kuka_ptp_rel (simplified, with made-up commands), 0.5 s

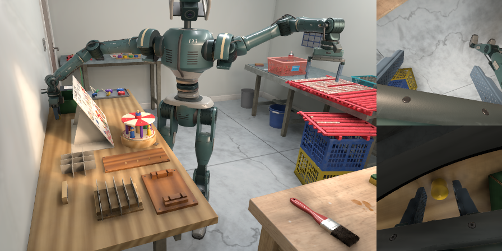R joints 59 82 -99 53 -68 57 -157, 299 -697 23, -1 -1 -100, -84 -54 2, 44. L joints 40 125 -47 81 -64 92 147, 197 670 373, 0 0 -100, 0 -100 0, 110. Torso joints 501. Base. Camera 1482 478 642, -87 -27 -40, -31 95 3

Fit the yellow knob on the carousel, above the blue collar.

R: PTP_REL {A1 -0.80, A2 -0.82, A3 -0.12, A4 -1.18, A5 1.00, A6 -0.44, A7 -0.70}
R: GRIP(0.1)
L: PTP_REL {A1 -0.03, A2 0.02, A3 0.06, A4 0.06, A5 0.00, A6 0.01, A7 0.07}
